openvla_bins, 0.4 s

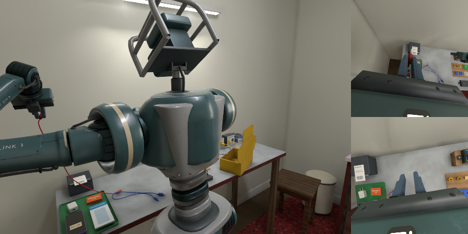R -247 150 1126, -24 77 58, 80 -18 57, 22. L -505 -8 725, -30 56 77, 89 -13 44, 10. Base. Camera 629, -4 -97 -23

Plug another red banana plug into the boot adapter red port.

127 156 112 127 96 121 51 128 128 128 128 128 128 1 128 128 128
